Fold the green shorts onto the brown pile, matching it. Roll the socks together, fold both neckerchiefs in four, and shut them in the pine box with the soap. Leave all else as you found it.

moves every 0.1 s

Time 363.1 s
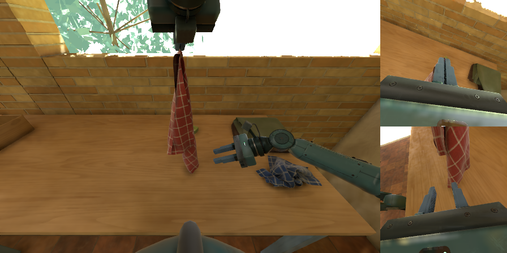C536 R518589334413547513515500599037e619562272 L490503347485555582598500518002e424483288 E500536

R495500489500515500500 L505500511501499500500
R494500490500515500500 L506500511501499500500e510499501
R494500493500515500500 L506500511501499501500
R493500495500515500500 L506500509502499501500
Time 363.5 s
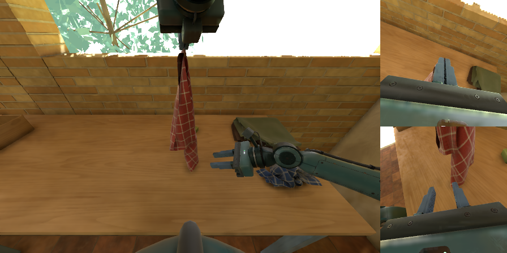C536 R516589330418548532536500593038e622559268 L492503352484554582598500519002e428483289 E500536

R492500497500514500503 L506500508
R492500500500514500500 L507500508501499500500
R492500503500515500500 L508500507501498500500
R490500504500516500500 L508500506
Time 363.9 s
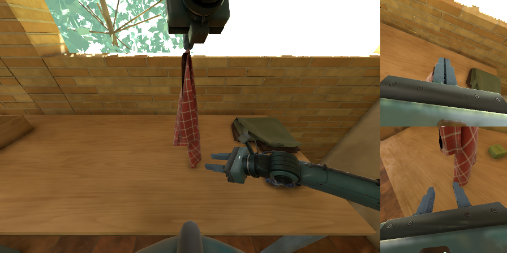C536 R513589329427547549555500583041e620564268 L495503355482553583598500521002e433483290 E500536

R489499506500516500500 L508500506501499500500
R487499507500516500500 L508500506501499500500
R486500508500515500503 L509500505502498500500
R485500509501515500500e469528517 L510500504
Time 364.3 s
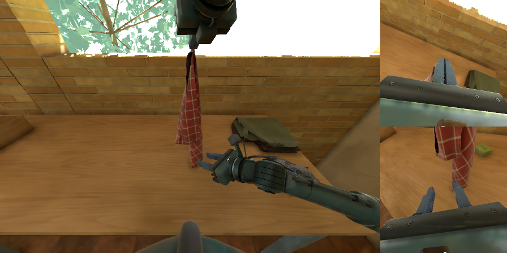C536 R507589332440547564573500568041e611577273 L499503358480551584597500523002e438484291 E500536

R485500510501515500500 L510500504501499500500
R485500511500514500500 L510500503501499500500
R486500510500512500500 L509500502
R489500508500509500500 L507500501500499501500
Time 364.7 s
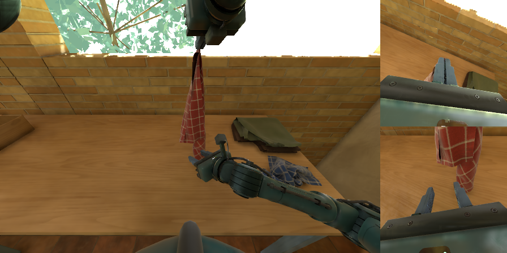C536 R501589336454547575586500552044e596587280 L503503359479550584597500525002e443484292 E500536

R493500506500506500500 L504499501
R496499503500503499500
hold
hold
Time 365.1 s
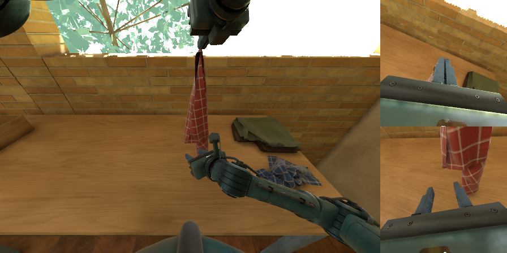C536 R499589338459547578589500546044e591590282 L504503359478550584597500525002e445485292 E500536

L500500500
hold
hold
hold
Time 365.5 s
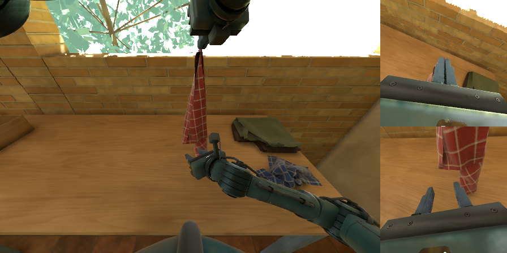C536 R499589338459547578588500547044e591589282 L504503359478550584597500525002e445485292 E500536

hold
hold
hold
hold
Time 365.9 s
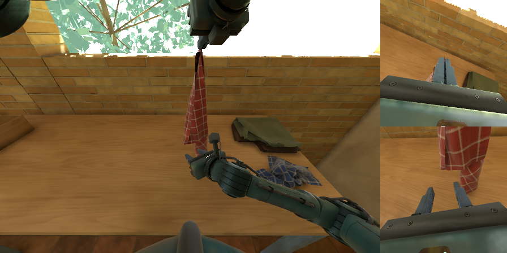C536 R499589338459547578588500547044e591589282 L504503359478550584597500525002e445485292 E500536

hold
hold
hold
hold
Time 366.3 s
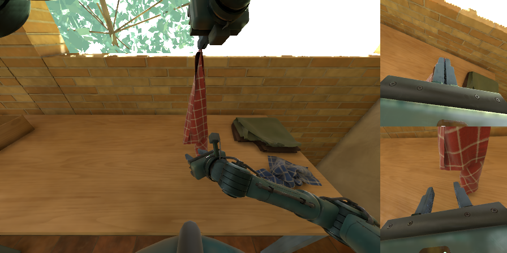C536 R499589338459547578588500547044e591589282 L504503359478550584597500525002e445485292 E500536

hold
hold
hold
hold
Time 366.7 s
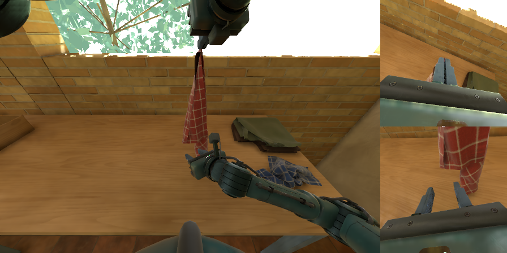C536 R499589338459547578588500547044e591589282 L504503359478550584597500525002e445485292 E500536

hold
hold
hold
R501502500500498501500
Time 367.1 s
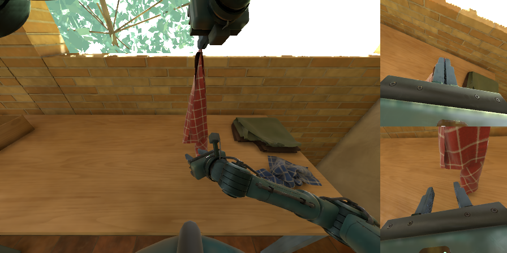C536 R499589338459547578588500547044e591589282 L504503359478550584597500525002e445485292 E500536

R501503500501495501500
R502504499501491500500
R503505499500488500503
R503506499500485501500
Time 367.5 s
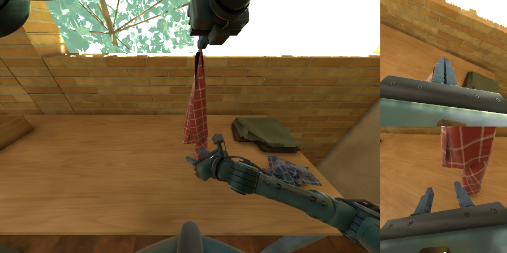C536 R500591338447546571581500559047e598586280 L504503359478550584597500525002e445485292 E500536

R503506498501483501500
R503506498501483501500
R503506498500483501500
R503505498500483501500
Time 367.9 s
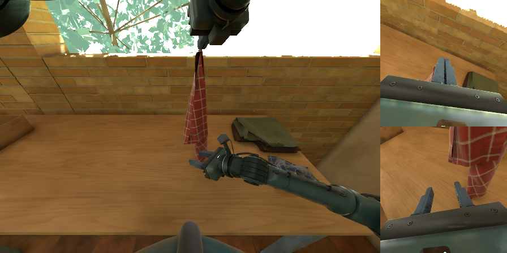C536 R501594337430545556563500578047e608577277 L504503359478550584597500525002e445485292 E500536

R503504499501483501500
R502504501501482501500e513462511
R502504503500483501503e508454518
R503502505499486501500e503460517
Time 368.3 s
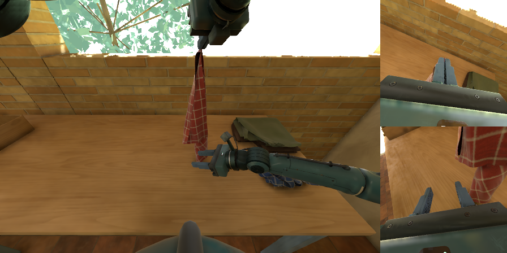C536 R502596337418544537541500591050e613562282 L504503359478550584597500525002e445485292 E500536

R504502507500490500500e499475512
R503502507500491500500e497492507
R501502507500489500500e495508503
R499501509500486501500e491519503
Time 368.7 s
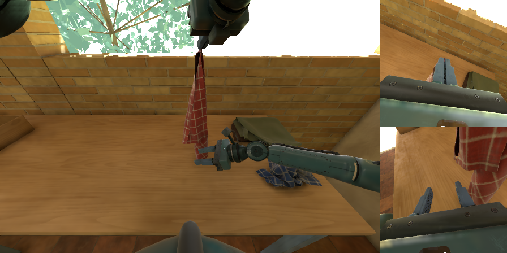C536 R503596341413544524527500596050e612557285 L504503359478550584597500525002e445485292 E500536

R499500510500487501500 L500500499
R499499512 L500500498
R500499513 L500499495
R500500515501500500500 L500500492
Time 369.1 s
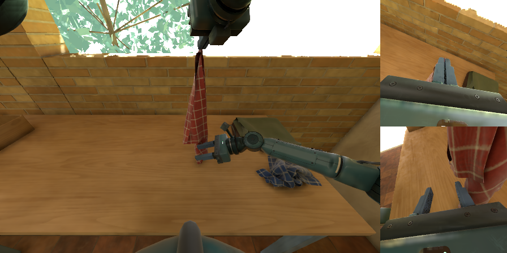C536 R502596346411543516518500598050e608562287 L504503358478550584597500525002e444484292 E500536

R500500516 L500500489
R500500517 L500500487
R500500516 L500500487e498495494
R500499515 L500500487
